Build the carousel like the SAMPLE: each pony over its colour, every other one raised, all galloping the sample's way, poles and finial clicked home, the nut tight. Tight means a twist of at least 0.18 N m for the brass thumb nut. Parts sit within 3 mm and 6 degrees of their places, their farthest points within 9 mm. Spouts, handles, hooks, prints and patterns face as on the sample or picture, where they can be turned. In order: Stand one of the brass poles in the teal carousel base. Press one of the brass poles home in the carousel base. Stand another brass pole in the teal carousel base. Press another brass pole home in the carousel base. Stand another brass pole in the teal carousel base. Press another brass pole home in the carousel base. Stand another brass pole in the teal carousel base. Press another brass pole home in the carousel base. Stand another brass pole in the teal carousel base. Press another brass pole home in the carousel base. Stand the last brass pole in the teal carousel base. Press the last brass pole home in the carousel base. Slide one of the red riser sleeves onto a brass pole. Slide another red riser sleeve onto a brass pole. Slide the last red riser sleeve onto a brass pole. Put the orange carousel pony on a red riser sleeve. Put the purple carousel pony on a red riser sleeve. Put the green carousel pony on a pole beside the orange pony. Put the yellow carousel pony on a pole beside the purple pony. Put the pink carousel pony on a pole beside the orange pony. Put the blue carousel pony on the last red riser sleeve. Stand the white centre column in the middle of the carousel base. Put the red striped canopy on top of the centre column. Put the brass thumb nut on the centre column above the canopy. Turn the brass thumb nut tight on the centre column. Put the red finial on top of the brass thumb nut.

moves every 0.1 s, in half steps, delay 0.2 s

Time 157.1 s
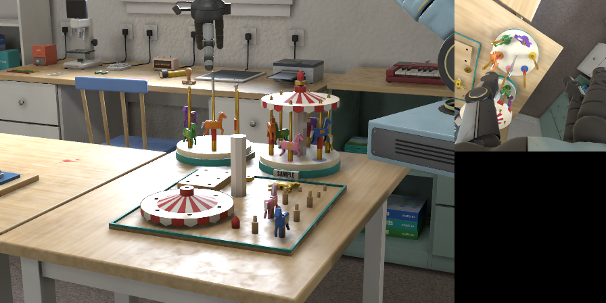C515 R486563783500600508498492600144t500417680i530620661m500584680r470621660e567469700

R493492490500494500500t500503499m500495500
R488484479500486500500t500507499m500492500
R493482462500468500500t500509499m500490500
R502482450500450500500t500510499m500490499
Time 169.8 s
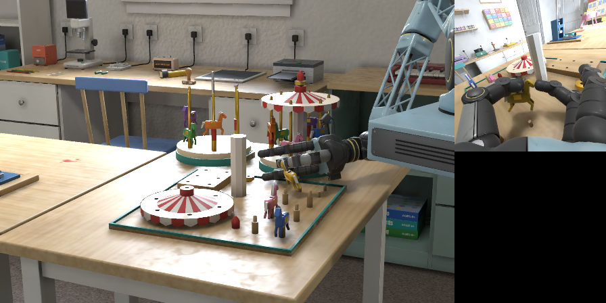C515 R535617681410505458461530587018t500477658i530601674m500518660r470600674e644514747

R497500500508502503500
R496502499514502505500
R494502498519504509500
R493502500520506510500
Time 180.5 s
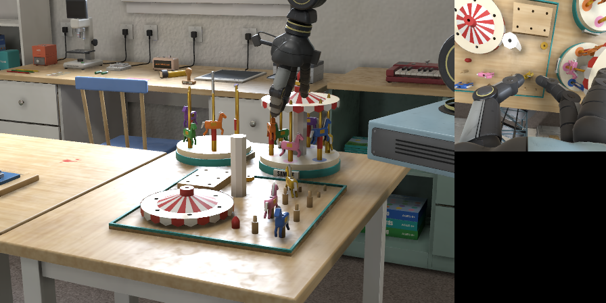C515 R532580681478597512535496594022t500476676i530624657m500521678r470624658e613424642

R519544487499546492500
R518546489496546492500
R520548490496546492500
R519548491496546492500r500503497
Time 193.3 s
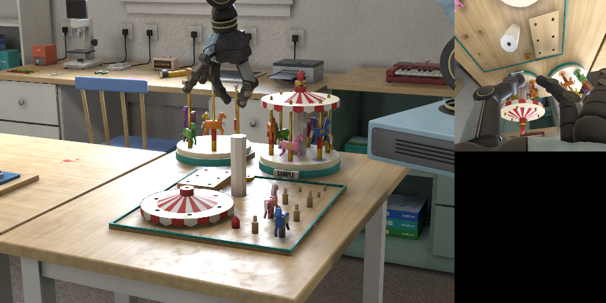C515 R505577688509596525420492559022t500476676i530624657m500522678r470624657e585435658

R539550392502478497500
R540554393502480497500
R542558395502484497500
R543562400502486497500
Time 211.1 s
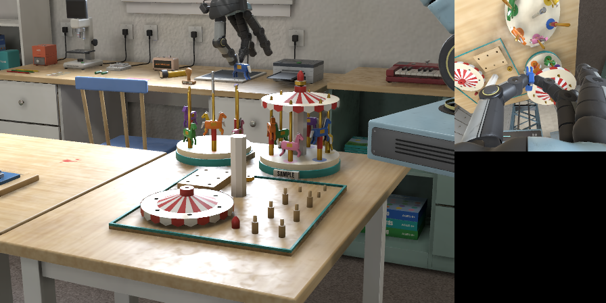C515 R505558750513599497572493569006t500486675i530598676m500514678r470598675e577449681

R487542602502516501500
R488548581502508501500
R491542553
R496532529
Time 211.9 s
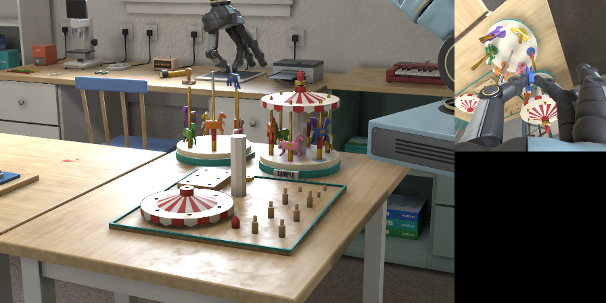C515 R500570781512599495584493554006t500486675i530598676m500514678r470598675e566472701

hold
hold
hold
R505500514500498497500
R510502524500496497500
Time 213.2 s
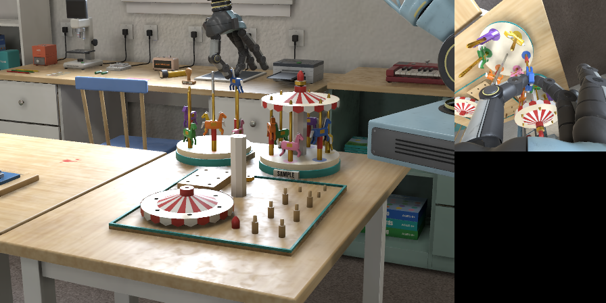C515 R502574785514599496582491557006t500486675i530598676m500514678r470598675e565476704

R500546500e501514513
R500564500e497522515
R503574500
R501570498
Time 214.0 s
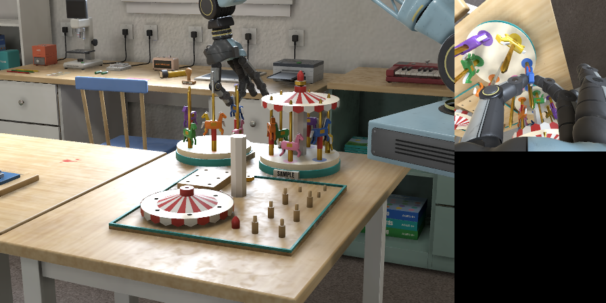C515 R502595786514599496582491557006t500486675i530598676m500514678r470598675e562483708

R500508500i500501500
Rt500499500
Rt500499500m500500499
Rt500497500m500502500
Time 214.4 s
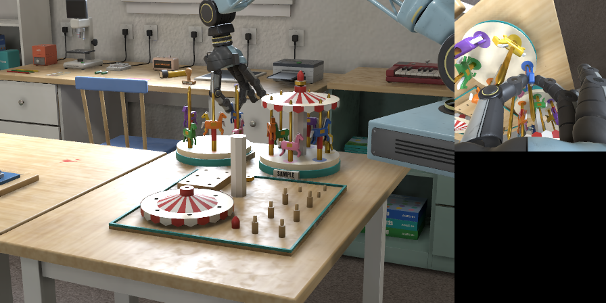C515 R502599786514599496582491557009t500484676i530599675m500516678r470598675e561485709

Rt500493500i500509495m500505500r500509495
Ri500516491m500505500r500515491
Ri500520487m500503500r500519487
Rt500498500i500516488r500517488
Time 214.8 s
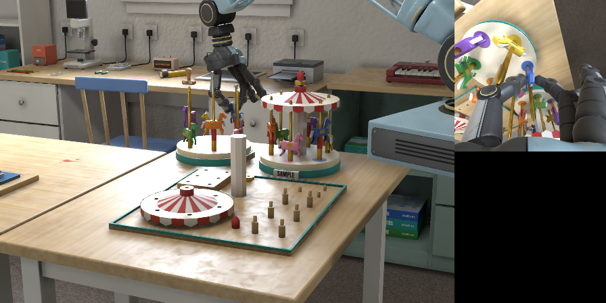C515 R502599785514599496582491557016t500480676i530602673m500519678r470602673e561485708

R500498500i500509493r500512491
R500484500i500505496r500507494
R500462500i500505496r500503497
R500426500i500505496r500503497
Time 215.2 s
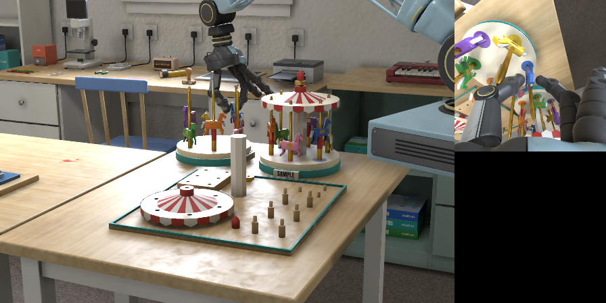C515 R502599785514599496582491557021t500477676i530619662m500521678r470622659e561485708

R500400500t500498500m500502500r500503497
R500390500t500494500i500502498m500505500
R499398494t500491500i500502498m500509500
R500418476500498500500t500489500m500511500
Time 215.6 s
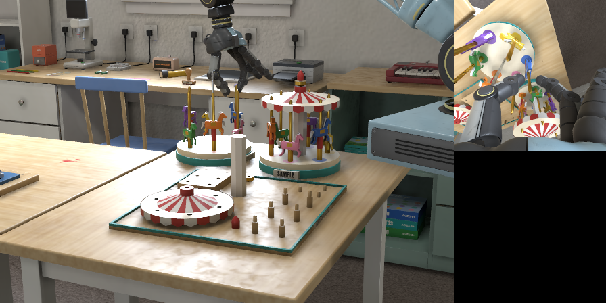C515 R502583785514599496582491557022t500476676i530623659m500522678r470621661e563479706

R503442452499496502500t500490500i500503497m500510500r500503497
R506466418500494503500e528428448
R506486390502492504500e534418433
R504502372502490504500r500503497e531418424
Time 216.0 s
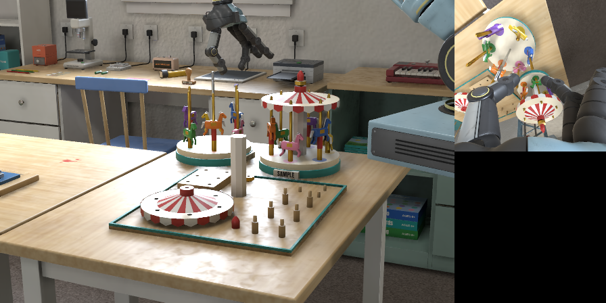C515 R502568779513599497581491558045t500465676i530622659m500533678r470619662e567470700

R505514368503490502500i500504496r500503497e527428426
R505524370503490502500r500503497e523440430
R507528371502492504500r500504497
R506528373501492506500
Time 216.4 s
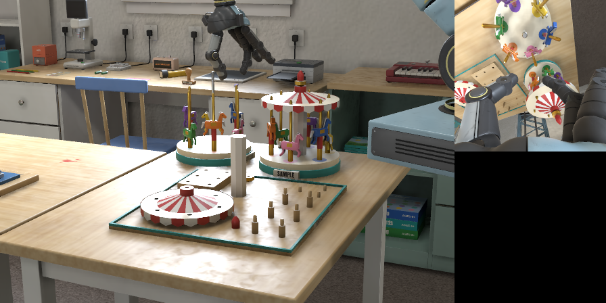C515 R503570753511599500577492563049t500463676i530622659m500535678r470617664e573454685

R506530373500492503500
R504532372500492503500r500505496
R504532372500492503500r500505496
R506532373500492503500r500504496
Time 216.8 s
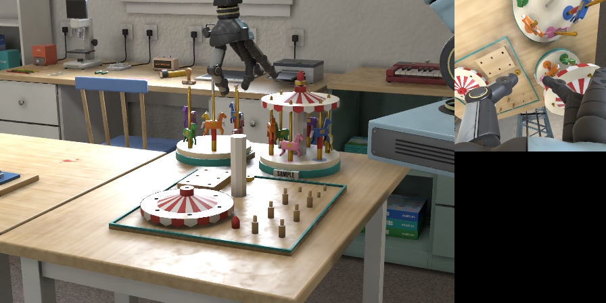C515 R505576727508600502573493568049t500463676i530622659m500535678r470620661e577444672

R506532373500494503500
R506530373500494503500r500503497
R507526374r500503497
R506520386500496500500
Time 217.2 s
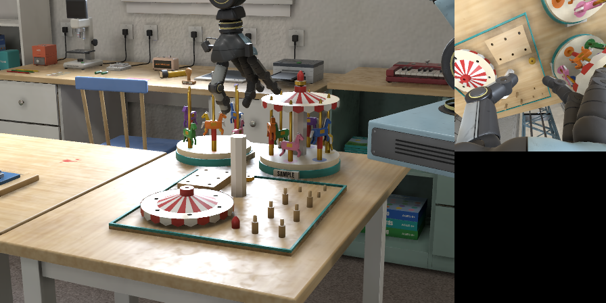C515 R505583701505600503570494571049t500463676i530622659m500535678r470621660e580439660

R503516404500498500500
R502508432
R502502457r500503497
R501500481
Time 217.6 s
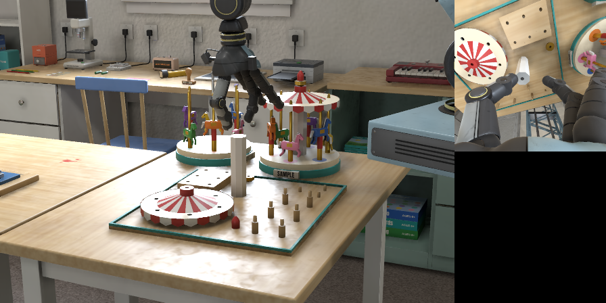C515 R507587679504600504569494573049t500463676i530622659m500535678r470621661e580436651

hold
R500500500r500503497
hold
Rr500503497
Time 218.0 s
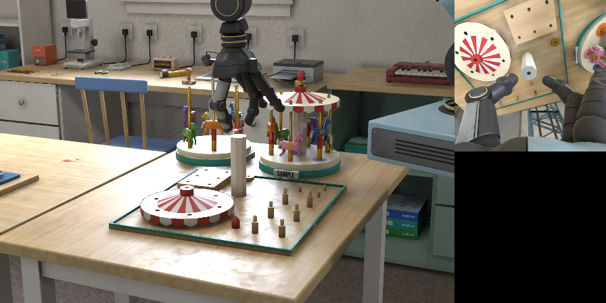C515 R507587675504600504569494572049t500463676i530622659m500535678r470619662e581435649

Rr500506495
hold
Rr500507493
Rr500503497
Rr500502498
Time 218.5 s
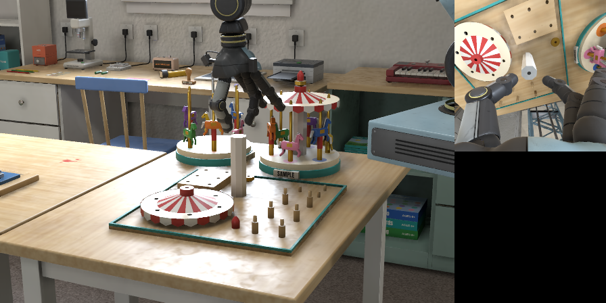C515 R507587675504600504569494573049t500463676i530622659m500535678r470623659e581435649

R500502500r500504496
R499514502500496500500
R499526502500494500500r500504496
R499542502r500503497e477516518
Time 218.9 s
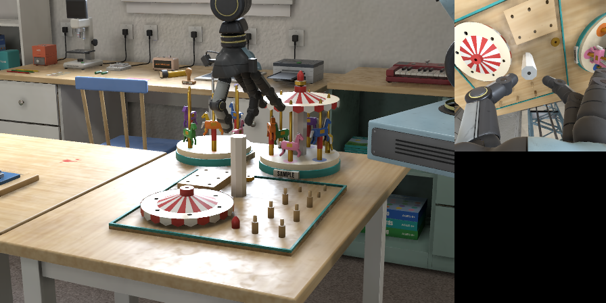C515 R507587675504600504568494573049t500463676i530622659m500535678r470622659e581435649

R498548499t500502500i500502498m500499500
R500542500t500506500m500495500
R500528500r500503497
Rt500506500i500503497
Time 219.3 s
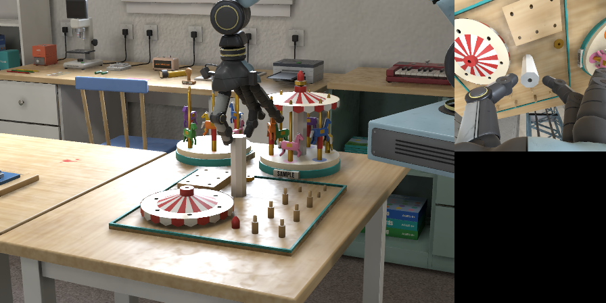C515 R506596675504600504567494574048t500464676i530622660m500535678r470621660e576438652

Rt500506500m500496500
R500500500t500505500m500496500
Rt500506500m500496500
R500498500t500503499
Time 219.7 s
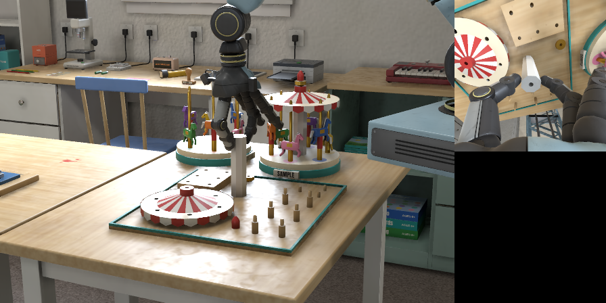C515 R506598676504600504567494574036t500470676i530621661m500529678r470621661e574440652

R500482500t500507498i500501499m500489497r500501499
R499464504t500512495i500498502m500480493r500497502
R495440524t500514495i500494505m500477492r500494505
R489422546500502500500t500515495i500493506m500477492r500493505
R483412574500506500500i500492506r500495503
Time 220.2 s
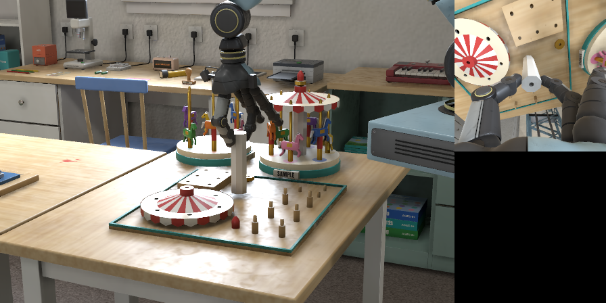C515 R506595676504600504567494574032t500473676i530619662m500528678r470618663e576438652

R479410594500506500500i500494504r500496503
R477414607500506500500i500495503r500494504
R474420610500506500500i500496502r500493504
R474422610500508500500i500495503r500497502
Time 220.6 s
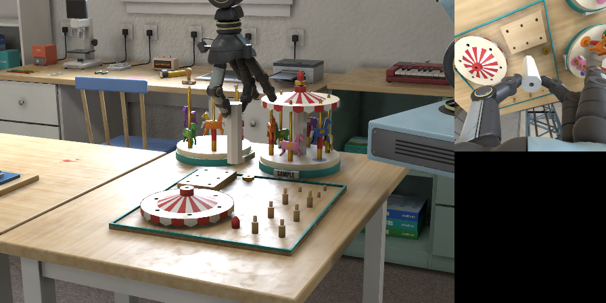C515 R503578689504600504569494572031t500473676i530611668m500528678r470610668e583435653

R475424613500508500500i500494504r500498501
R475426616500506500500i500493504r500497501e489518546
R472428616500506500500i500496502r500498501
R474432617500506500500i500499500r500497501
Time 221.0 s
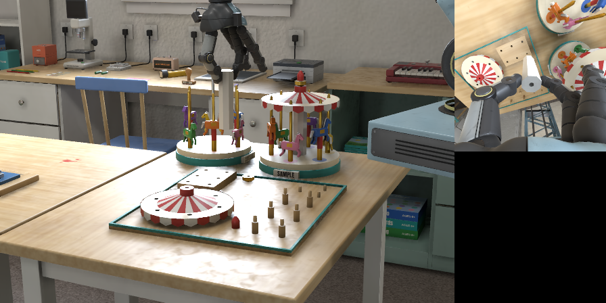C515 R498562712504600503572495569031t500473676i530605672m500528678r470606672e583437659

R473432619502504501500i500499500r500496502
R473434619502504501500i500497501
R472436616r500496502
R476444608500502500500i500496502r500497501
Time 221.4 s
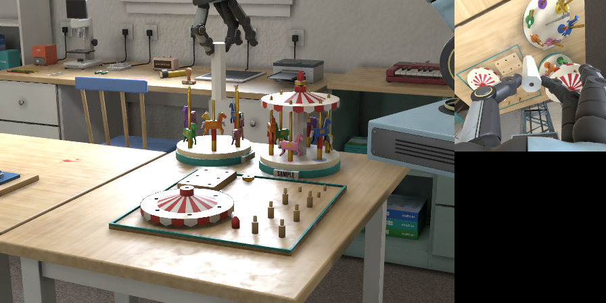C515 R493547735504600503575495566031t500473676i530601674m500528678r470601674e579442669

R479454594
R486468567i500497501r500497501
R491480540
R495490516
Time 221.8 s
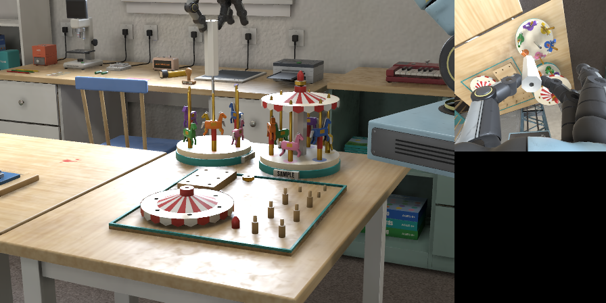C515 R488535758505600503576495565031t500473676i530596676m500528678r470596676e572452681

hold
hold
hold
hold
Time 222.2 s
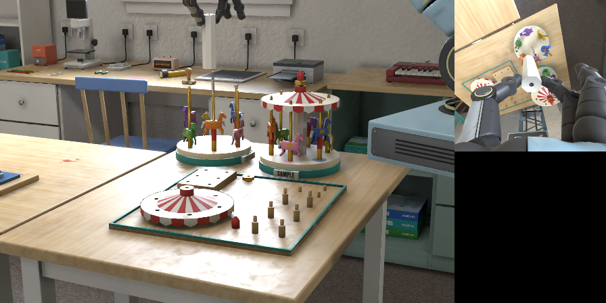C515 R486533763504600503576495565031t500473676i530594676m500528678r470595676e569456685

hold
hold
R503500517
R506500532500500497500
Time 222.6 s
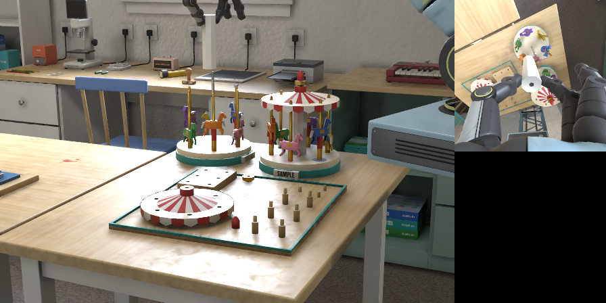C515 R486533763504600503576495565031t500473676i530594676m500528678r470595676e570456685

R508502540
R506504532
R504506518
R502510507
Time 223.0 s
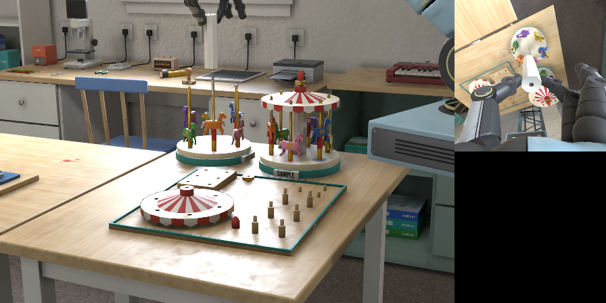C515 R487533768506600503576494565031t500473676i530594676m500528678r470595676e568459688

R500514500
R500514500
R500514500
R500512500
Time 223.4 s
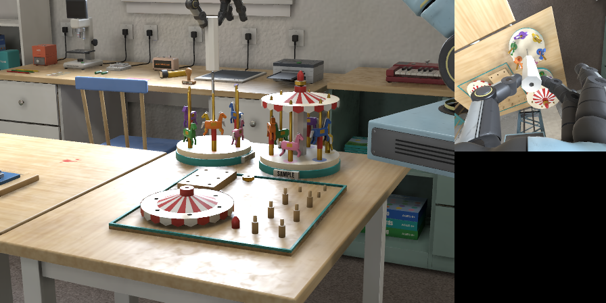C515 R488535770506600503576494565031t500473676i530594676m500528678r470595676e568460689

R501508498
hold
hold
hold
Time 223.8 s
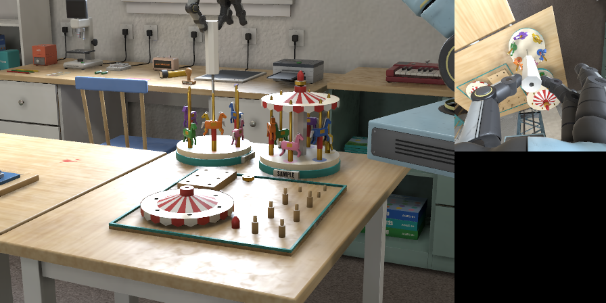C515 R488538770506600503576494565031t500473676i530594676m500528678r470595676e568461690

R500514500
R500532500
R500556500
R500572500e496512512
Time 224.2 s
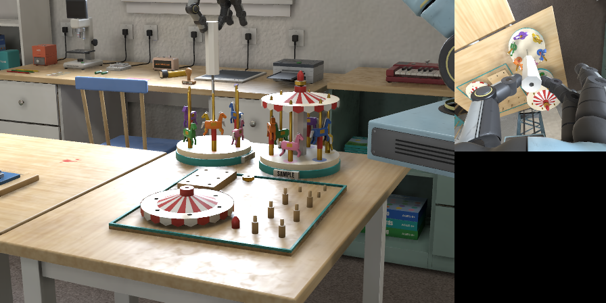C515 R488539770506600503576494565031t500473676i530594676m500528678r470595676e568460690

R501582498e495514514
R500584500e493514512
R502580501500500500500
R502580501
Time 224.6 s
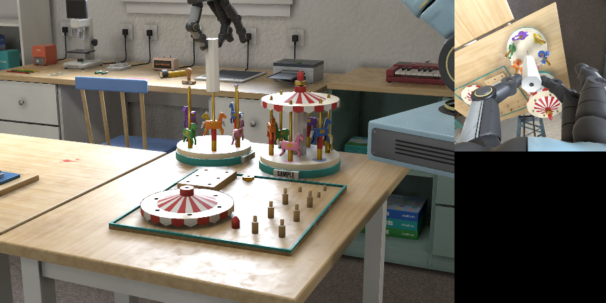C515 R487553770506600503576494565031t500473676i530594676m500528678r470595676e567463691

R503584500
R501582498
R501580498
R500578500
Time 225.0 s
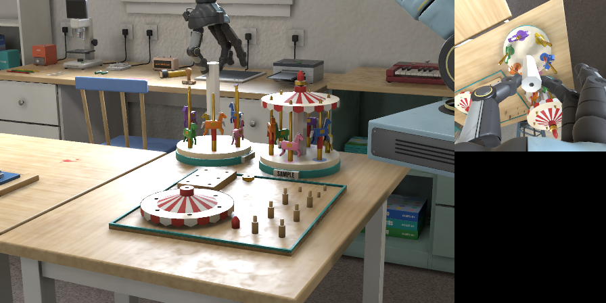C515 R488570771506600502576494565031t500473676i530594676m500528678r470595676e564467694

R500566500
R500550500t500510497m500482495
R501532498t500504499m500494498
R501518498t500499500m500501500
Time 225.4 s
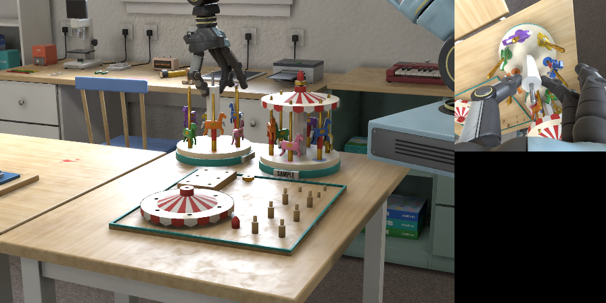C515 R488585771506600502576494565031t500473676i530594676m500528678r470595676e561472696

R500506500
R500502500t500499500
Rt500499500m500500499
Rt500497500m500502500
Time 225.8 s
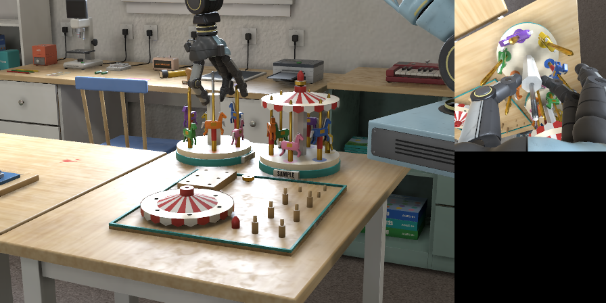C515 R488590770506600503576494565035t500472676i530594676m500530678r470595676e560473697

Rt500492500i500510495m500506500r500510495
Rt500492500i500519489m500506500r500517491
Rt500495500i500520488m500504500r500520488
Ri500519487m500500501r500516489
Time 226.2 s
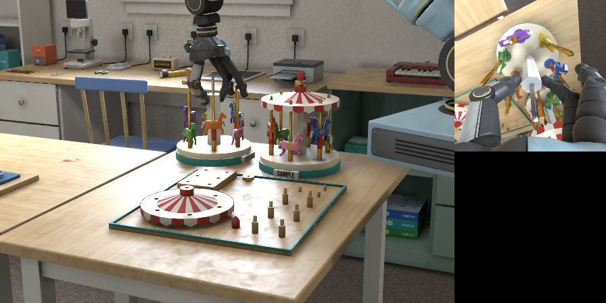C515 R488590770506600503576494565040t500469676i530596675m500532678r470596676e560473697

R500496500i500513491m500499500r500514490
R500484500i500508494r500510492
R500468500i500504497m500499500
R500452500i500501499
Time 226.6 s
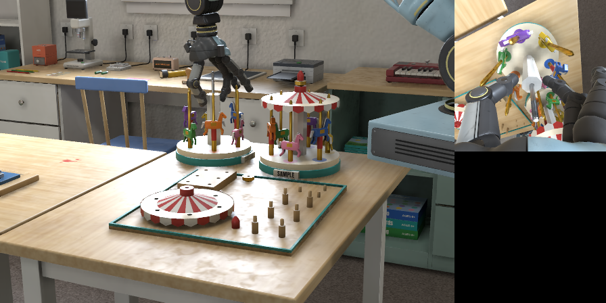C515 R488590770506600503576494565048t500464676i530620661m500535678r470618662e560473697

R500446497t500502500i500502498m500499500
R505454484500498500500m500497500
R508466461500494500500t500507499i500500499m500490498r500497503e521462478
R509480427500490500500t500501500i500503497m500499500r500501500
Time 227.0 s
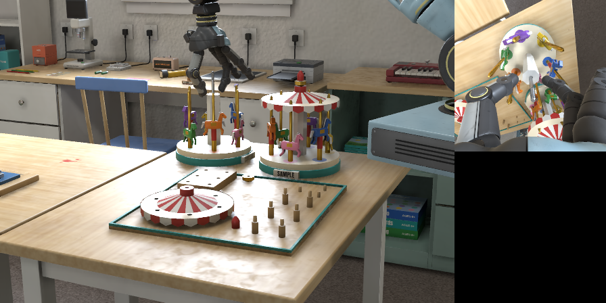C515 R488582770506600503576494565047t500464676i530623659m500534678r470624657e562470695

R507490399500486500500i500505496m500501500
R504502379500484500500i500505496m500503501
R502508375500482500500i500504496
R500516374498482499500i500501499
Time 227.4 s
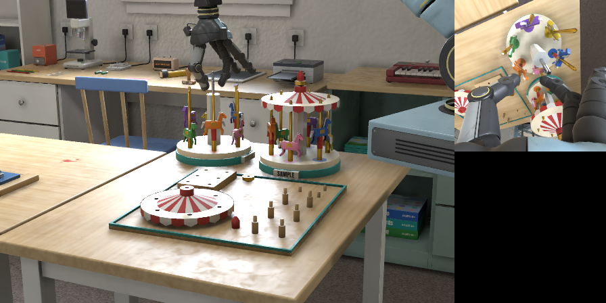C515 R489577757505600503572494570040t500467676i530621660m500530678r470624658e566460687

R499518376498484499500i500501499
R496522376500484500500i500503497
R496522376500484500500
R495524375497484500500e505480459
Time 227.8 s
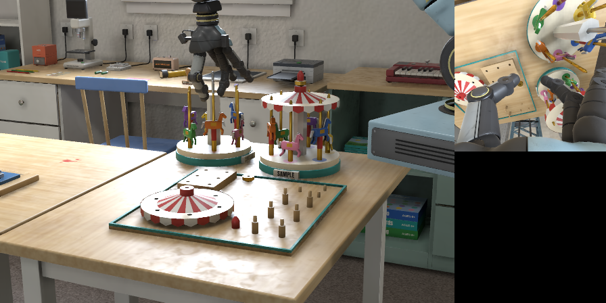C515 R489580732505600504563494578042t500467676i530623659m500532678r470624658e569451675

R493526376497486500500e503484462
R494528379500486500500e497488460
R491530377500484500500e489490457
R488532377499486502500
